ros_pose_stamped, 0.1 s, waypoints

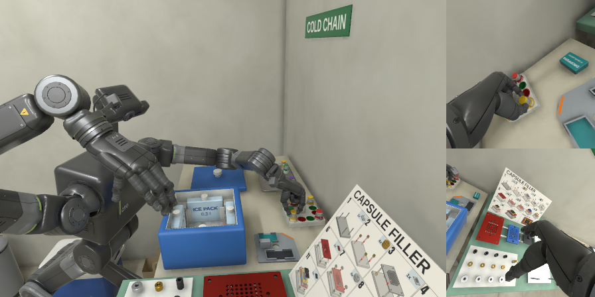R 378 -302 359, 0 0 -100, 100 0 0, 96, tips 15 -12 123, 21 106 124, 4 106 125, -13 107 122, -28 104 102. L 647 158 57, 2 0 -100, -96 -29 -2, 7, tips 15 -31 124, 16 -61 126, 7 -45 63, -10 -43 56, -22 -42 51. Base. Camera 661 -688 628, -27 89 -36, 96 27 -6
right_pose: {position: {x: 0.3782, y: -0.3020, z: 0.3589}, orientation: {x: -0.708, y: -0.707, z: 0.000, w: 0.001}}
right_gripper: {position: 0.0960}
right_thumb: {thumb_x: 0.0150, thumb_y: -0.0120, thumb_z: 0.1231}
right_index: {index_x: 0.0211, index_y: 0.1056, index_z: 0.1242}
right_middle: {middle_x: 0.0040, middle_y: 0.1063, middle_z: 0.1253}
right_ring: {ring_x: -0.0125, ring_y: 0.1067, ring_z: 0.1216}
right_little: {little_x: -0.0281, little_y: 0.1044, little_z: 0.1022}
left_pose: {position: {x: 0.6475, y: 0.1576, z: 0.0570}, orientation: {x: -0.804, y: 0.594, z: -0.007, w: 0.008}}
left_gripper: {position: 0.0073}
left_thumb: {thumb_x: 0.0154, thumb_y: -0.0307, thumb_z: 0.1239}
left_index: {index_x: 0.0158, index_y: -0.0613, index_z: 0.1258}
left_middle: {middle_x: 0.0067, middle_y: -0.0446, middle_z: 0.0627}
left_ring: {ring_x: -0.0104, ring_y: -0.0427, ring_z: 0.0560}
left_little: {little_x: -0.0219, little_y: -0.0417, little_z: 0.0511}
base: {forward: 0.0000, left: 0.0000, turn_left: 0.000}

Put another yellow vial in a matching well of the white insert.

right_pose: {position: {x: 0.3781, y: -0.3019, z: 0.3590}, orientation: {x: -0.707, y: -0.707, z: 0.000, w: 0.001}}
right_thumb: {thumb_x: 0.0149, thumb_y: -0.0120, thumb_z: 0.1231}
left_pose: {position: {x: 0.6474, y: 0.1573, z: 0.0524}, orientation: {x: -0.804, y: 0.594, z: -0.003, w: 0.006}}
left_gripper: {position: 0.0000}
left_thumb: {thumb_x: 0.0154, thumb_y: -0.0317, thumb_z: 0.1234}
left_index: {index_x: 0.0158, index_y: -0.0603, index_z: 0.1253}
left_middle: {middle_x: 0.0066, middle_y: -0.0442, middle_z: 0.0629}
left_ring: {ring_x: -0.0102, ring_y: -0.0425, ring_z: 0.0560}
left_little: {little_x: -0.0214, little_y: -0.0414, little_z: 0.0511}
